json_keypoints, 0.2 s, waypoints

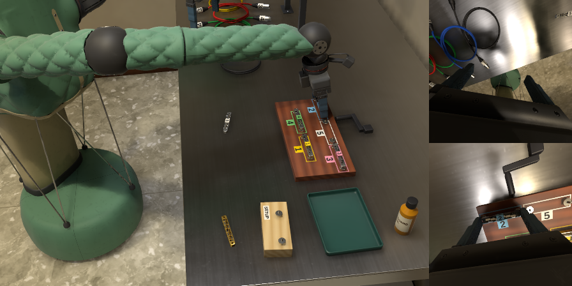R 996 188 39, 14 10 -99, 59 -81 1, 83. L 600 229 196, 0 0 -100, 0 -100 0, 110. Camera 1335 -841 882, -42 60 -68, 85 52 -6
{"right": {"points": [978.6, 176.0, 157.7, 965.2, 229.4, 39.2, 1026.1, 145.7, 39.8]}, "left": {"points": [600.1, 228.8, 316.4, 599.8, 163.8, 196.3, 599.8, 293.8, 196.4]}}

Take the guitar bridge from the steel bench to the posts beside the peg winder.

{"right": {"points": [978.8, 175.4, 154.9, 968.5, 224.9, 36.4, 1023.7, 149.5, 37.0]}, "left": {"points": [600.2, 228.9, 316.3, 599.9, 163.8, 196.3, 599.9, 293.8, 196.2]}}
